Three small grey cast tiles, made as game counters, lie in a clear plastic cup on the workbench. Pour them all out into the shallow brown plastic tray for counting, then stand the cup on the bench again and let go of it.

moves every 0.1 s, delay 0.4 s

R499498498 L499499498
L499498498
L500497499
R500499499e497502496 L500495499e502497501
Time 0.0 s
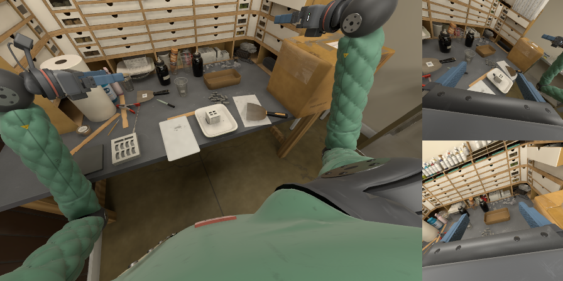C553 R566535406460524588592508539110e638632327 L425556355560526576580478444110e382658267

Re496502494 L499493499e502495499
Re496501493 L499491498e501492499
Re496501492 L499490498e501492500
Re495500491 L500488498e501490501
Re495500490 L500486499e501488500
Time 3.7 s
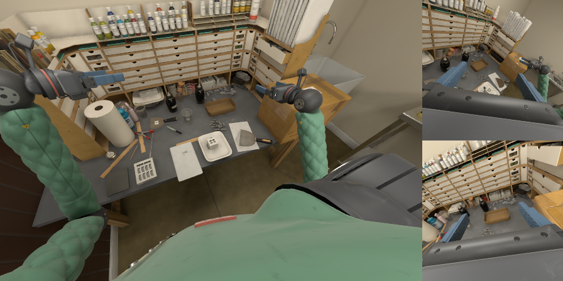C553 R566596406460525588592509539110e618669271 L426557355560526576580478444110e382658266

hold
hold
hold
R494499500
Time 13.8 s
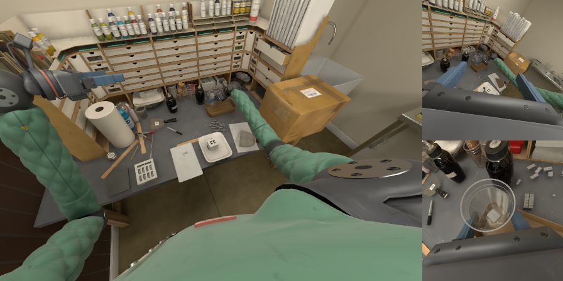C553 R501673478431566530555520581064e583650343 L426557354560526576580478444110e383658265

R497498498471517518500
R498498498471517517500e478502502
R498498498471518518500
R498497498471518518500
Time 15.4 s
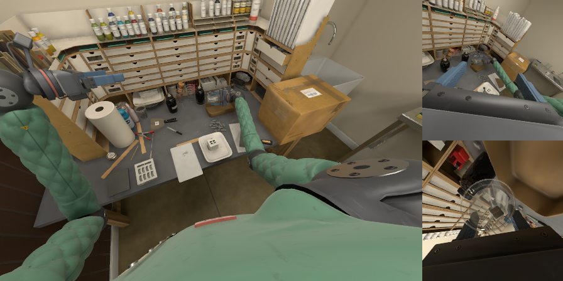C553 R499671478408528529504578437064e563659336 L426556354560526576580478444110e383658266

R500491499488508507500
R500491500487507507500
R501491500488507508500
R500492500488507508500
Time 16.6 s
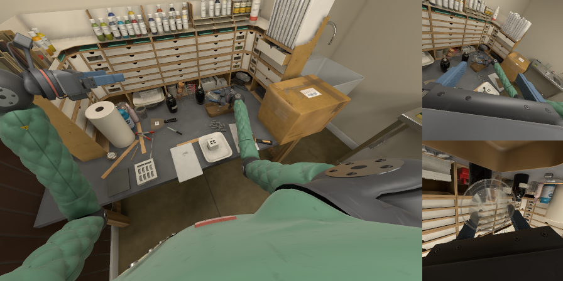C553 R499665479413519545461530413064e555665328 L426556354560526576580478444110e383658266

hold
hold
hold
R501498499
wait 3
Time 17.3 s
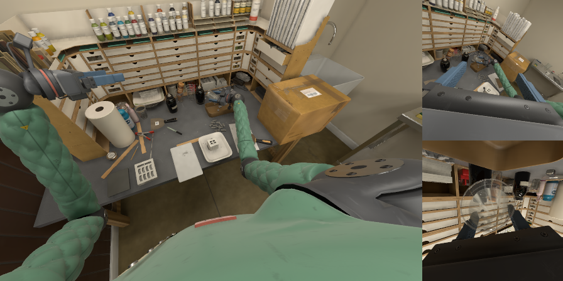C553 R499664479413519546460529413064e553665327 L426556354560526576580478444110e383658266

R498496497503498498500
R496494496507496495500
R494492493514492491500
R491492491521488488500
R488492488527484485500
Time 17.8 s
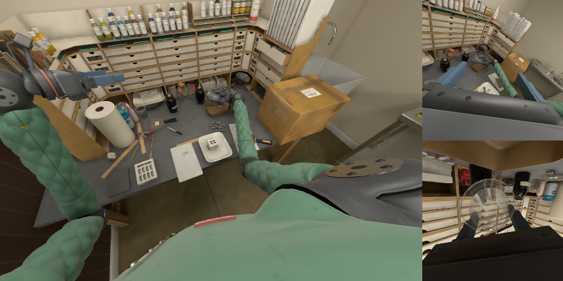C553 R500664479413519546460529413064e554665327 L426556354560526576580478444110e383658266

R485493486531481482500e509490514
R483494484533480480500e509490514
R483495484532481480500e509491513
R482497483532481481500
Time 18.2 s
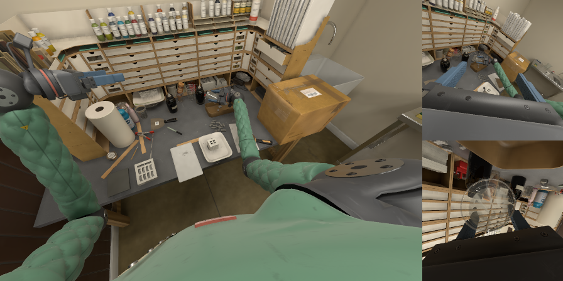C553 R497662476410521539477553418064e558663330 L426556354560526576580478444110e383658266

R482498483532481481500
R482499483533480481500
R482500483533480480500
R480501483533480480500e507493508
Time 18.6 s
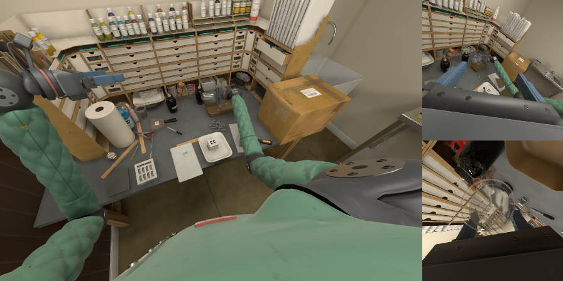C553 R489661470409532526516586451064e563661333 L426556354560526576580478444110e383658266

R480503484532481481500
R479504483532481481500
R479506482533481481500
R479507482532481481500
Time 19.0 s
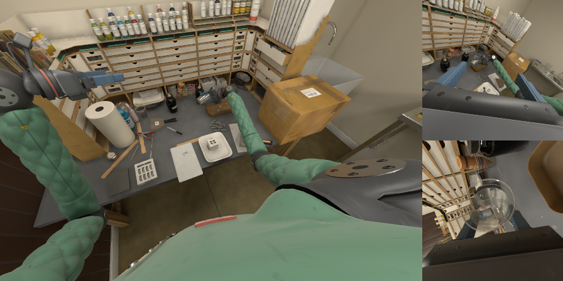C553 R483661464412544519544589496064e568659334 L426556354560526576580478444110e383658266

R477509481532481481500e504497503
R476512481531481482500e502498501
R472519479530482482500e500501499
R471528479524486486500e496504496
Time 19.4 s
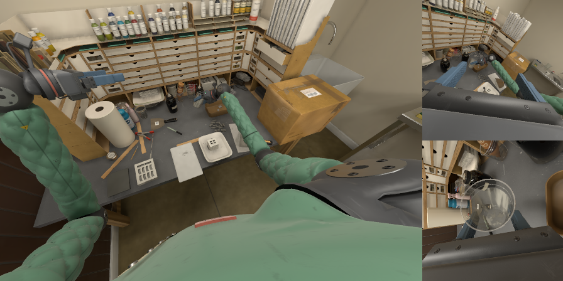C553 R475664458421558521560564548064e573658335 L426556354560526576580478444110e383658266

R472536478517490490500e490508492
R480539483508495495500
R488536489
R494527495501500500500
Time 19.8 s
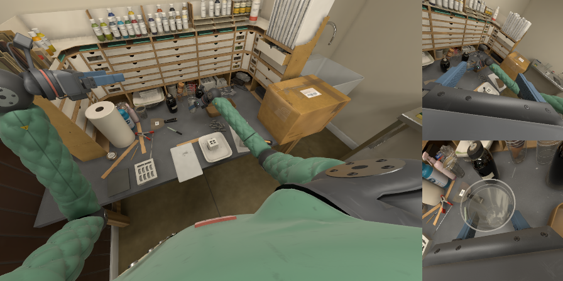C553 R463671449433567531551513585064e577659334 L426556354560526576580478444110e383658266

R498517498
R500507498
hold
hold
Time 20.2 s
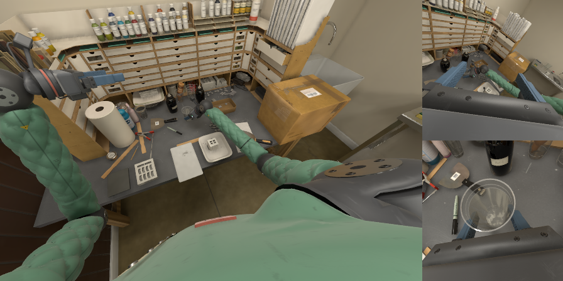C553 R455687444435568534546500589064e574662330 L426556354560526576580478444110e383658266

hold
hold
hold
R501499500499500500526
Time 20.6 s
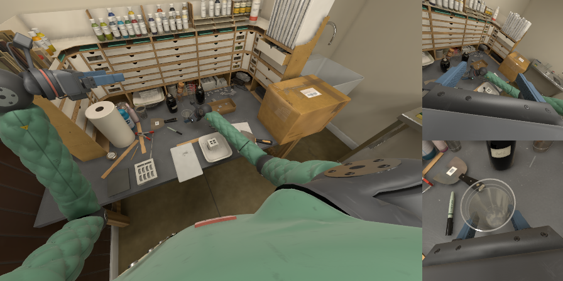C553 R455690443435568534546499589064e574663329 L426556354560526576580478444110e383658266

hold
R500499499500500500500
R500498499
R502496498500500500520
R505492497
R511486493
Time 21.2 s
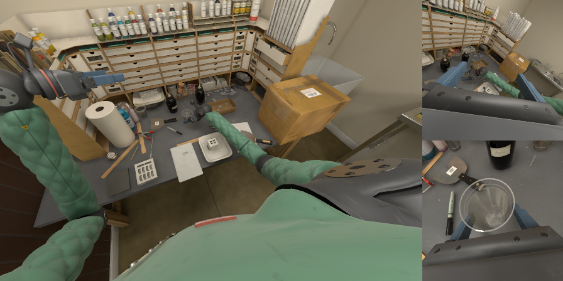C553 R455690443435568533546500589090e574662330 L426556354560526576580478444110e383658266

R518478490
R523471487e518498496
R526464486e521497497
R526461486e522495499
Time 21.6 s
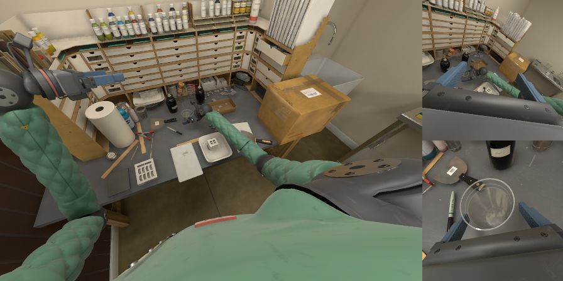C553 R456689443435568534546500589110e577662329 L426556354560526576580478444110e383658266

R524458487e521493502
R520458488
R517461490
R511469492
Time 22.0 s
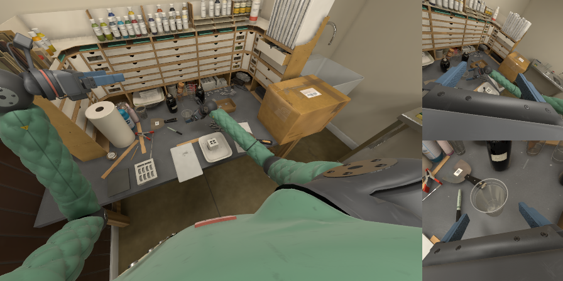C553 R466677438435568534546500589110e587661327 L426556354560526576580478444110e383658266

R508477495
R504487497
R501494498
hold
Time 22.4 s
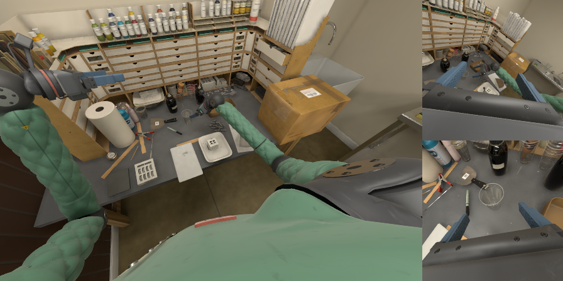C553 R474661434435568534546500589110e594658328 L426557354560526576580478444110e383658266

hold
hold
hold
hold
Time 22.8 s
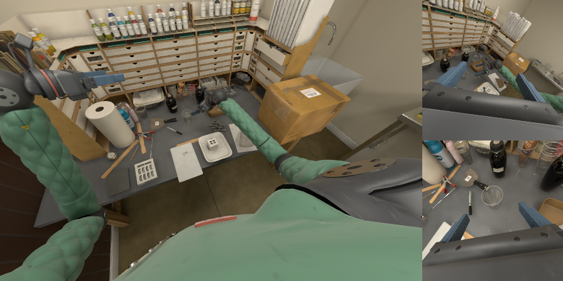C553 R475657433435568534546500589110e596658328 L426557354560526576580478444110e383658266

hold
hold
hold
hold
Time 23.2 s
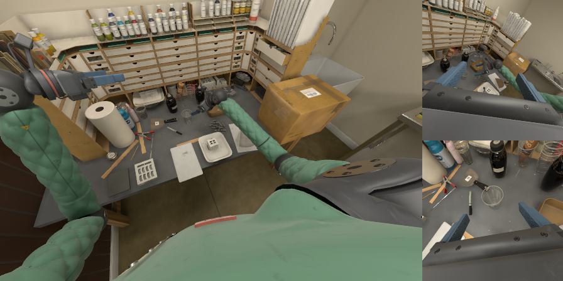C553 R475657433435568534546500589110e596658328 L426557354560526576580478444110e383658266

hold
hold
hold
hold
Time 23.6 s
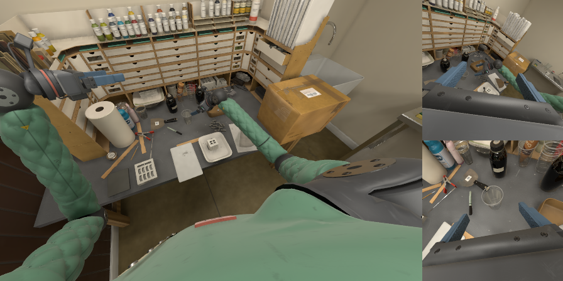C553 R475657433435568533546500589110e596658328 L426557354560526576580478444110e383658266

done
